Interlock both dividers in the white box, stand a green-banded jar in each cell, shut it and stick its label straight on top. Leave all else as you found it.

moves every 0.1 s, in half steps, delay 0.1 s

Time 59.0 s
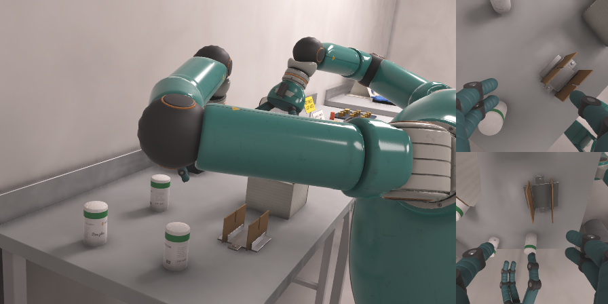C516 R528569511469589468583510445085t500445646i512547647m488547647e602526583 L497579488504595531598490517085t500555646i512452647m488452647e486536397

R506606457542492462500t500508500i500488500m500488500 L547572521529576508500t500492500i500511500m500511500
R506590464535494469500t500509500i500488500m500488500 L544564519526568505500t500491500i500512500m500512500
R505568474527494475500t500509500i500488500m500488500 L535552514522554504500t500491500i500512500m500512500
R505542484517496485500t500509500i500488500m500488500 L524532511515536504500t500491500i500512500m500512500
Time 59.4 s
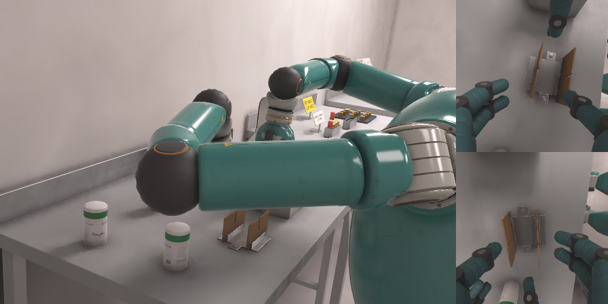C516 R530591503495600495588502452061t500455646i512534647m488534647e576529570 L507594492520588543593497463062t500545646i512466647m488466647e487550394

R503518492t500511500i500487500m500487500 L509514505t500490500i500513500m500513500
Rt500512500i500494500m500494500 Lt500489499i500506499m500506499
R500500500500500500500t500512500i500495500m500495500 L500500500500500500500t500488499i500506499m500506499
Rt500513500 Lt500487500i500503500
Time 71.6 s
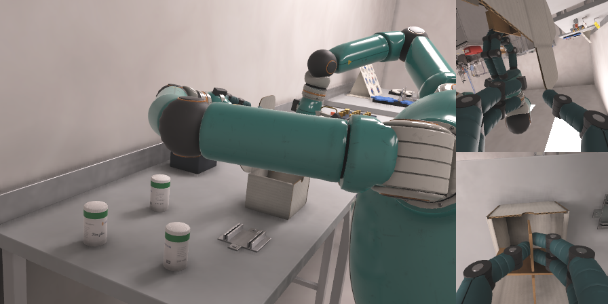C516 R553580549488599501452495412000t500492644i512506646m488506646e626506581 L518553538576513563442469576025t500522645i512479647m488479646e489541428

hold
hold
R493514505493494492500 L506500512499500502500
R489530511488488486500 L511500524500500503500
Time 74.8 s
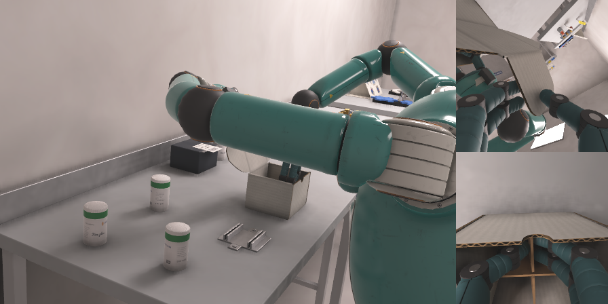C516 R551607550495600494456492410003t500489644i512509646m488509646e615516584 L518557556567529568463434565018t500518645i512483647m488483646e494538443

Rt500496501i500505500 L501502498m500496500
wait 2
Ri500501500
hold
L499502502
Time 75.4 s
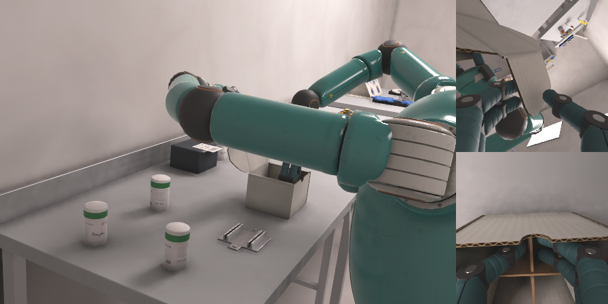C516 R551607550494600494457492410013t500484645i512515646m488515646e615516584 L518556556568529568462435566025t500522645i512479647m488479646e494538443

hold
hold
hold
R500498500 L487502477
R500492500t500495500i500505500m500505500 L473502451499500502500t500504500i500496500m500496500e477490452
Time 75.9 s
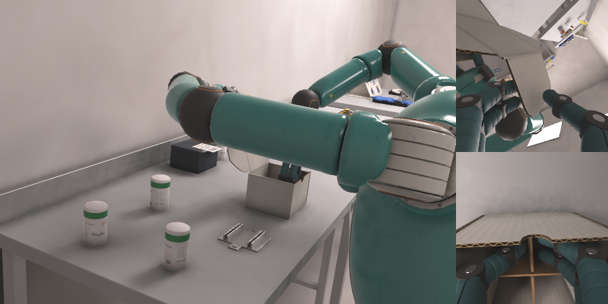C516 R551607550494600494457492410014t500484645i512515646m488515646e615516584 L518557556568529568462435566025t500522645i512479647m488479646e494539443

R498472499t500487500i500513500m500513500 L456504427495496503500t500513500i500488500m500487500e471482429
R498448499500498500500t500479500i500521500m500520500 L445510411488494506500t500518500i500482500m500481500e473474418
R500424503500496500500t500480500i500520500m500520500 L433520404477490510500m500485500
R500416510501490498500i500514500 L427530405469486514500t500508500
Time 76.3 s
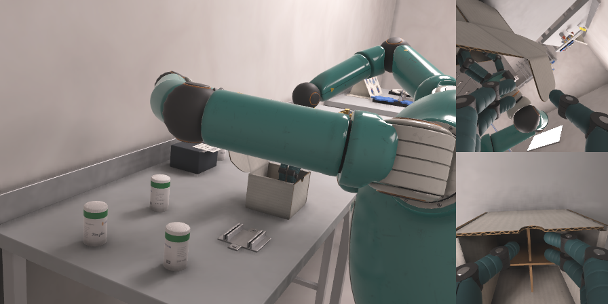C516 R551601551494600494457492410037t500472646i512526647m488526647e617514583 L509558541565534568462437568047t500533646i512469647m488469647e489535429

R489422537503466500500 L424530405464484517500
R482436562503438500500 L424532405464484517500
R480446578503426500500 L422532406464482517500
R478454580503422500500 L422532406464482517500e507452455
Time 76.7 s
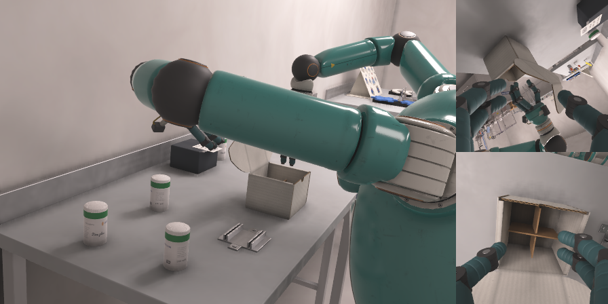C516 R549584558496600494482494402063t500460645i512540647m488539646e622510582 L492565520551557564459451577063t500541646i512461647m488461647e487525412

R478456580506420499500 L422530406464484517500e510456465
R480454578506420499500 L423532407464484517500e509466472
R478452580504420501500 L423532407464482517500
R477458578504420501500e474494495 L423534407464482517500
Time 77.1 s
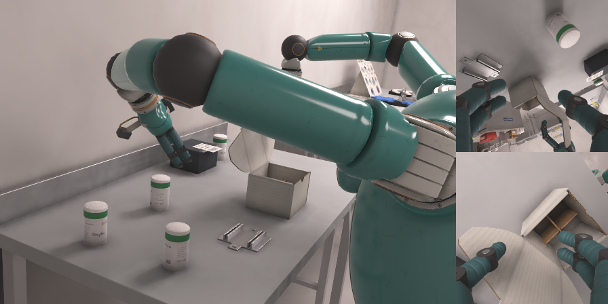C516 R545573576499600495539496408063t500459645i512540647m488539646e620510583 L475572498535578552453467582063t500541646i512461647m488460647e489516403

R472468577504420501500 L422532408464484517500
R468478577504420501500 L422532408464484517500
R462498574504422501500 L423534410464482517500
R456510572506424502500 L423534410464482517500
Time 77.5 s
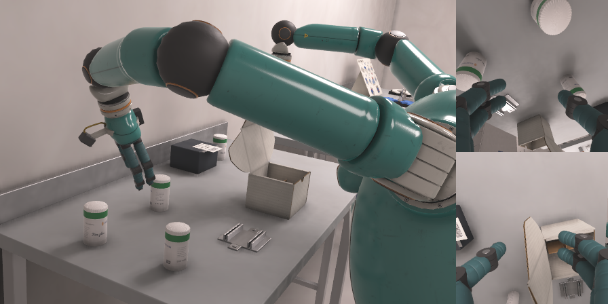C516 R539566593500600496584498447063t500459645i512540647m488539646e612511582 L457580477518593532445483582063t500541646i512461647m488460647e490512400

R460516560506436502500 L427532412465484516500e500496513
R470514545504452501500 L435530421468486515500e499498517
R483508525503474500500 L448522439475488513500e499502514
R494502508502492501500 L463514456483492509500
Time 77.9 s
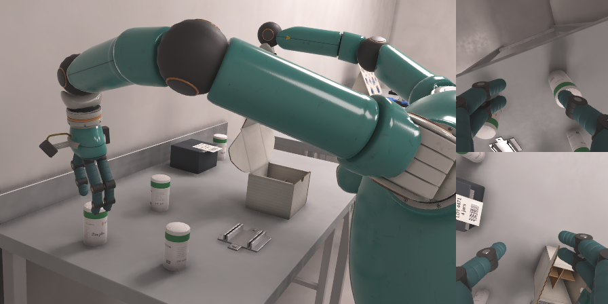C516 R531569606500600499600500491063t500459645i512540647m488539646e600515580 L441587457504600508436497577063t500541646i512461647m488460647e490512402

R500500500502498501500 L480510477491496505500
hold
R500500500
hold
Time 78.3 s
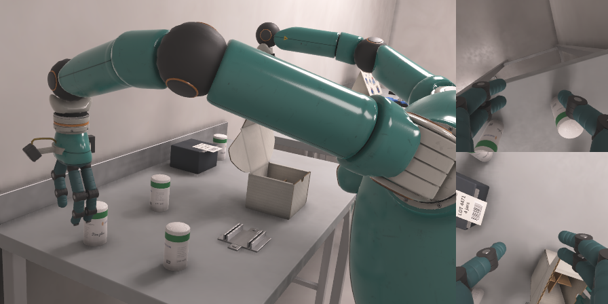C516 R530569607500600500600500495063t500459645i512540647m488539646e599516580 L436589451500600500433500575063t500541646i512461647m488460647e490513403

hold
hold
hold
L500498500
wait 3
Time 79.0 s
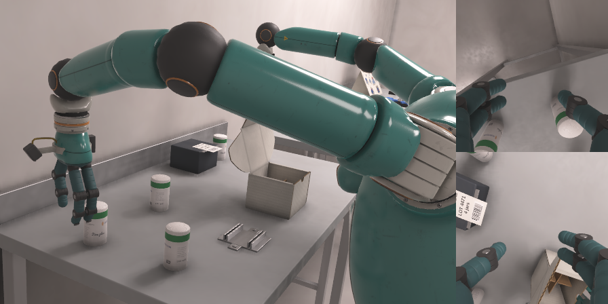C516 R530569607500600500600500495063t500459645i512540647m488539646e599516580 L436589451500600500433500575063t500541646i512461647m488460647e490513403

B500499501
B502496502
B505491505
B507485508
B509480510
